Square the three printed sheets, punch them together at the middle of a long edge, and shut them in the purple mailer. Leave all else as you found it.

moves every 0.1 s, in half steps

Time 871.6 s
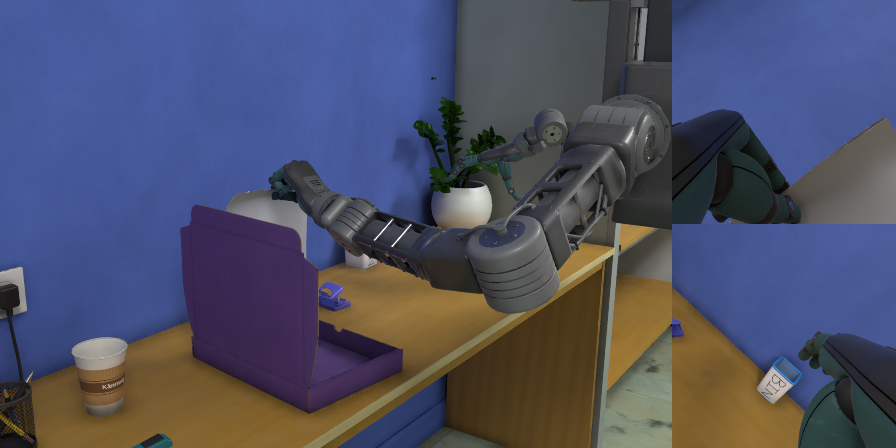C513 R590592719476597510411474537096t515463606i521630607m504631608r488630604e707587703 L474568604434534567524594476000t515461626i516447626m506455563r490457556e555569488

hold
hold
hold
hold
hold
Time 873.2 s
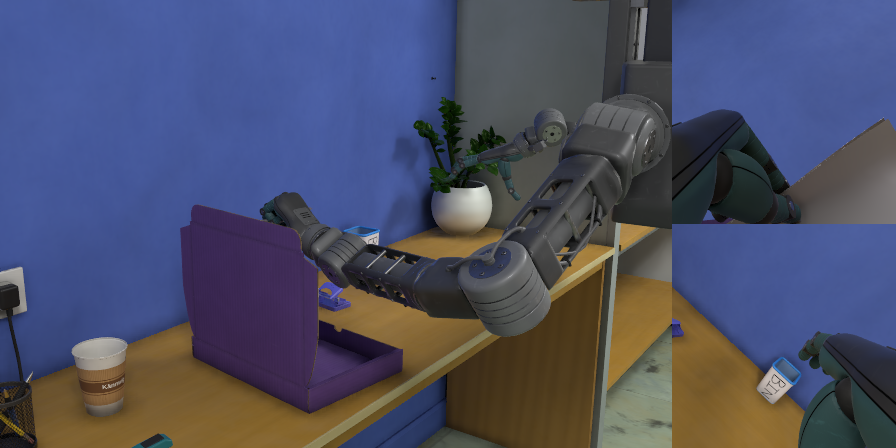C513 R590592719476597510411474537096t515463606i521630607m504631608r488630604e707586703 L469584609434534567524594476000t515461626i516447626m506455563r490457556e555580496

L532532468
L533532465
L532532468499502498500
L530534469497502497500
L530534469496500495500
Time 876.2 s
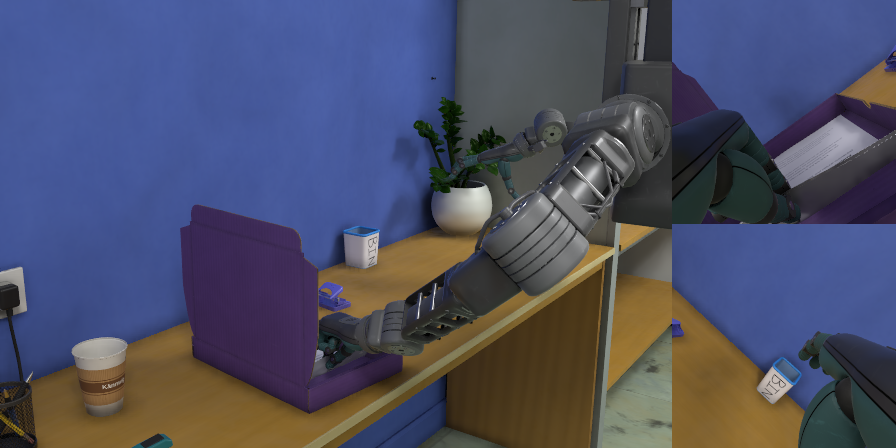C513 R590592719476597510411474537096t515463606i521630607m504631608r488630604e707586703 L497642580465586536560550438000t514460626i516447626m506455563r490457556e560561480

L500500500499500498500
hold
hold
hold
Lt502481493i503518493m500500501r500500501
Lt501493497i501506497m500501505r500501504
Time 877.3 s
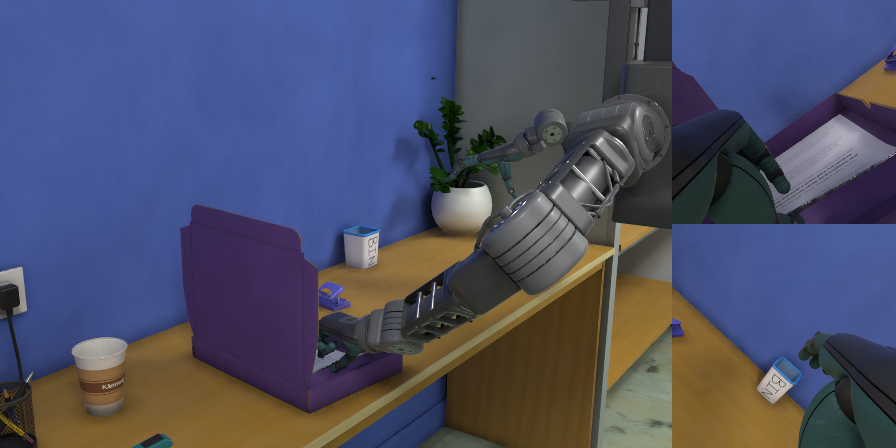C513 R590592719476597510411474537096t515463606i521630607m504631608r488630604e707586703 L497642580465587536561550438012t515472624i515434625m506456574r490460565e560561480

Li500501500
Li500501500
Lt500499500
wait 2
L507492492
L515484484
L519476478
L518470481
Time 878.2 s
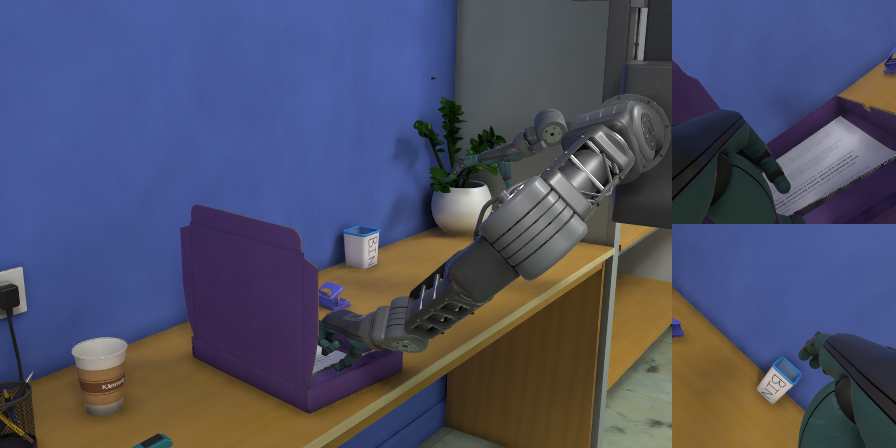C513 R590592719476597510411474537096t515463606i521630607m504631608r488630604e707586703 L500639577465587536561550438012t515472624i515434625m506456574r490460566e558554479

L515458484501500502500
L516448486
L516444486
L513442485
L515434484
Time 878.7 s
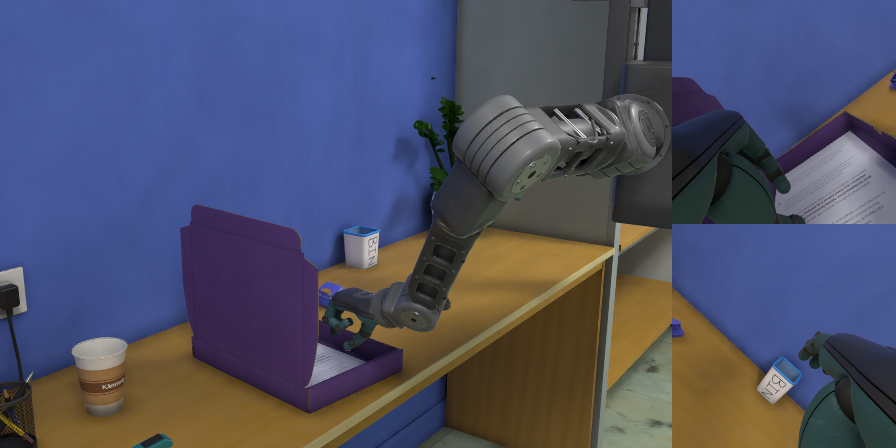C513 R590592719476597510411474537096t515463606i521630607m504631608r488630604e707586703 L504627573465587536561550438011t515472624i515434625m506456574r490460566e550529485

L516424482
L518420481
L518424481e520394535
L512450488e516430526
hold
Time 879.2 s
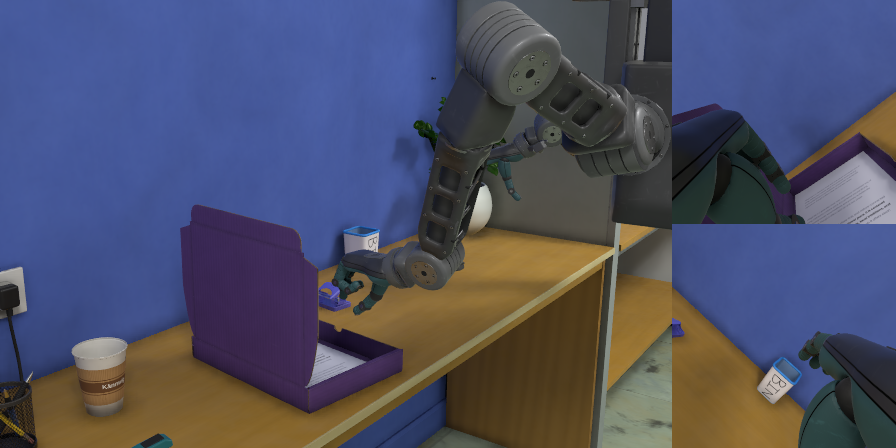C513 R590592719476597510411474537096t515463606i521630607m504631608r488630604e707587703 L508610569465587535561550438011t515472624i515434625m506456574r490460566e552503493

hold
hold
L500500500
Lt500501500i500498500m500500501
Lt499510502i500488502m499499510
Lt499524502i502475502m498488533
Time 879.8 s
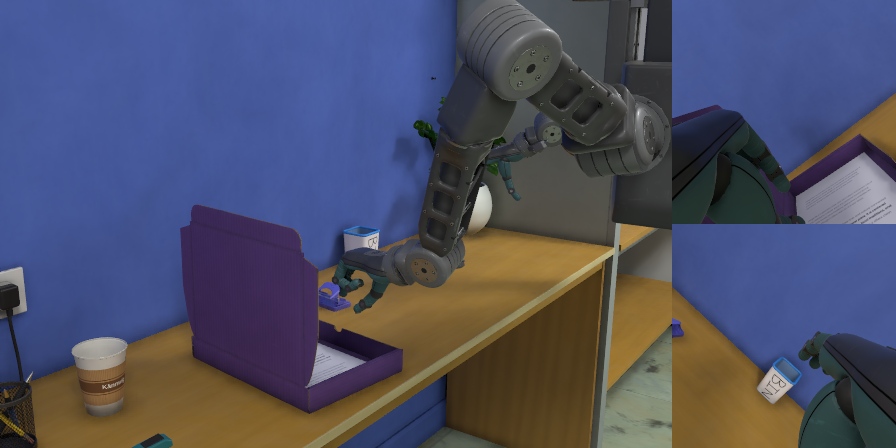C513 R590592719476597510411474537096t515463606i521630607m504631608r488630604e707587703 L508610569465587536561550438016t515474625i515430626m506457577r490460566e552502493

Lt500533500i506468500m498462547
Lt501530497i506475498m499442538
Li506485497m502455517
Lm502472502
Lt500503499i502497499
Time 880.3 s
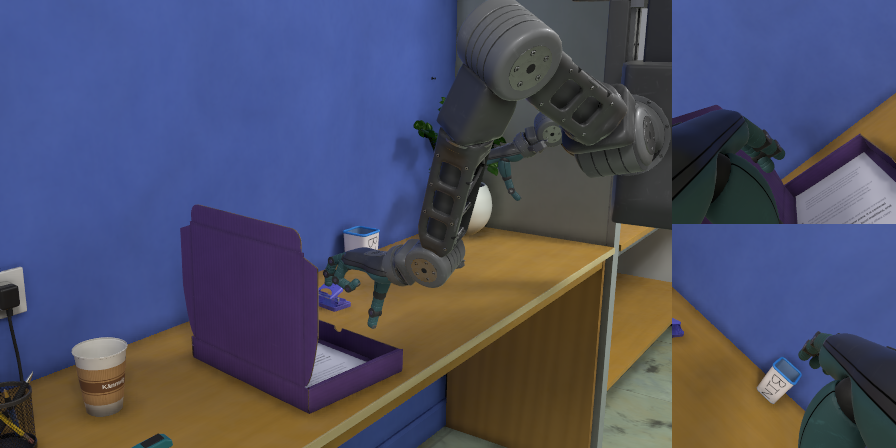C513 R590592719476597510411474537096t515463606i521630607m504631608r488630604e707587703 L508610569465587536561550438096t515511623i523395625m506400625r490460566e552502493

Lm500494500
hold
Ri500500501
Rt500503503i501497504m500498502r500498502
Rt502510509i502492509m501492507r499477509
Rt502517513i503484513m502484513r500430500
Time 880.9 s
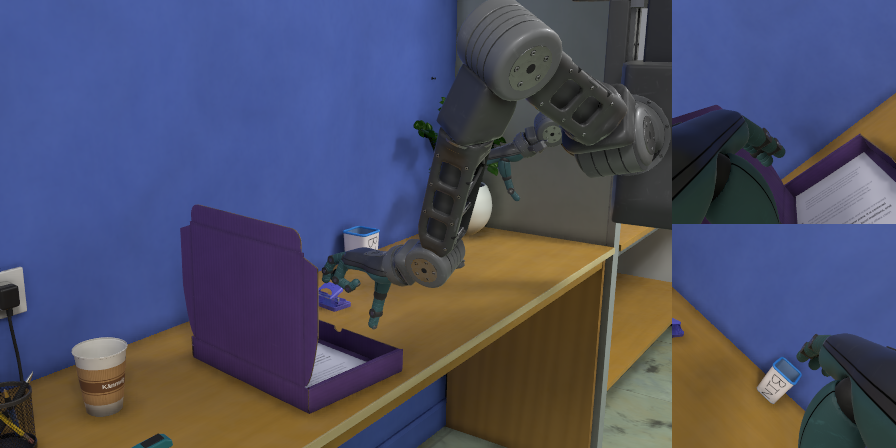C513 R590592719476597510411474537096t515467610i522627611m504628611r487624608e707587703 L508610569465587536561550438096t515512623i524394624m506394625r490460566e552502493

Rt499519513i502483512m502481514r502418473
Rt500515509i501484509m501483510r503440456
hold
Rt500504501r501495485
Rr501499493
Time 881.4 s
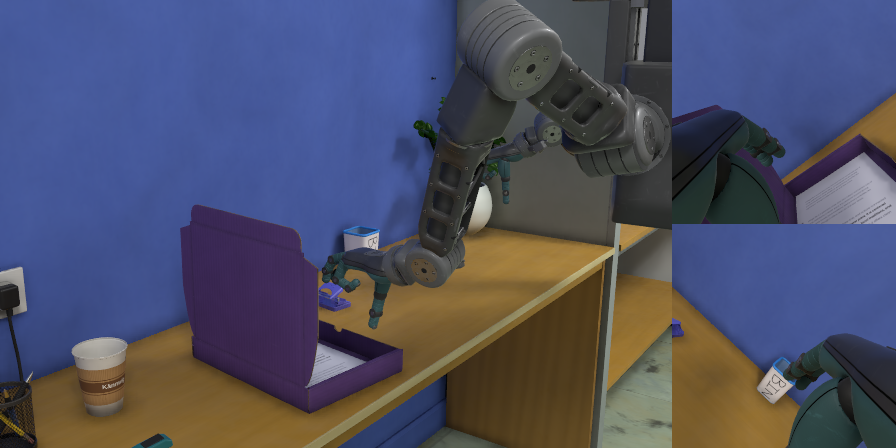C513 R590592719476597510411474537096t516488623i524607624m506606625r490540571e707587703 L508610569465587536561550438096t515512623i524394624m506394625r490460566e552502493

Rt499500500r500500495
hold
Rr500500499
hold
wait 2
Le505504491
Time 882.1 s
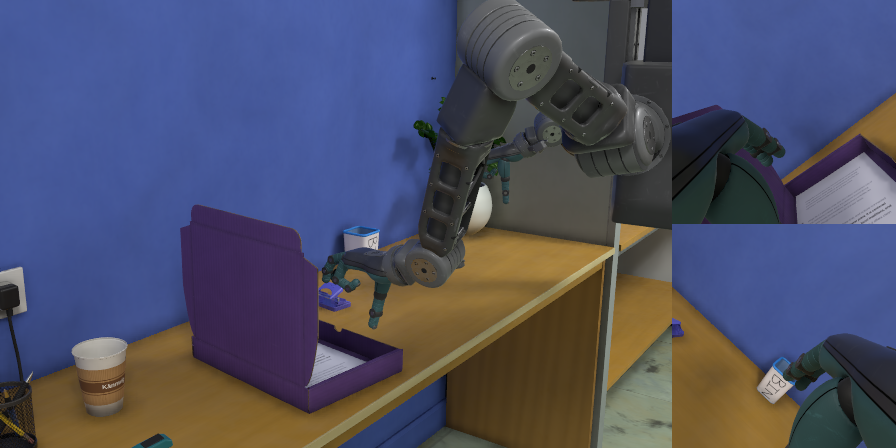C513 R590592719476597510411474537096t515488623i524606624m506606625r490540566e707587703 L508610569465587536561550438096t515512623i524394624m506394625r490460566e552502493

Le514516474
Le524526461
Le527532457
Le525532462
L500500500e524530465
